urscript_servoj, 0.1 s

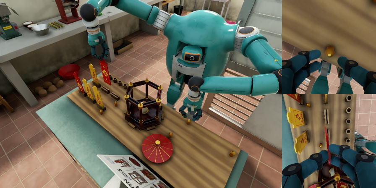R joints 128 89 -110 93 -64 92 34, 435 -398 322, -7 1 -100, -98 17 7, 0, tips 0 -8 145, 12 7 146, -12 8 146. L joints 89 53 -87 116 -97 78 8, 378 129 79, -2 6 -100, 25 -97 -7, 29, tips 0 24 145, 12 -22 146, -12 -22 147. Torso joints 474. Base. Camera 960 189 776, -60 -39 -70, -52 85 -2
servoj([2.2295, 1.5497, -1.9258, 1.6256, -1.1111, 1.6137, 0.5895]) # right
rq_move(255) # right
set_thumb([0.000, -0.008, 0.145]) # right
set_index([0.012, 0.007, 0.146]) # right
set_middle([-0.012, 0.008, 0.146]) # right
servoj([1.5573, 0.9170, -1.5226, 2.0267, -1.6851, 1.3568, 0.1349]) # left
rq_move(197) # left
set_thumb([0.000, 0.024, 0.145]) # left
set_index([0.012, -0.022, 0.146]) # left
set_middle([-0.012, -0.022, 0.147]) # left
set_torso([0.474])
set_base([0.000, 0.000, 0.0000])

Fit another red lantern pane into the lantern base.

servoj([2.2529, 1.4377, -1.8767, 1.5746, -1.0578, 1.6514, 0.6686]) # right
rq_move(254) # right
set_thumb([0.000, 0.007, 0.137]) # right
set_index([0.012, -0.006, 0.141]) # right
set_middle([-0.012, -0.004, 0.141]) # right
servoj([1.5566, 0.9168, -1.5229, 2.0256, -1.6851, 1.3559, 0.1336]) # left
rq_move(196) # left
set_thumb([0.000, 0.023, 0.145]) # left
set_base([0.000, 0.000, -0.0001])
